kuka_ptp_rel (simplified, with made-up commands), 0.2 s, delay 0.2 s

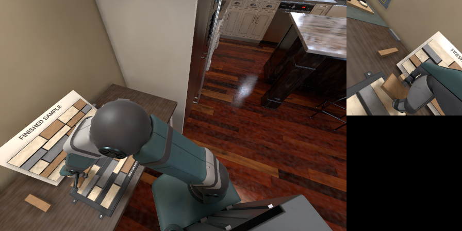R joints -64 32 111 -1 1, 292 519 909, -1 1 -100, 44 90 0, 23, tips 16 19 124, 15 71 125, 6 45 62. Torso joints 629. Base. Camera 10 149 1573, 57 -20 -80, -33 -94 0

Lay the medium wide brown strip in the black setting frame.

PTP_REL {A1 4.53, A2 -0.78, A3 1.86, A4 -1.21, A5 1.74}
GRIP(8.0)
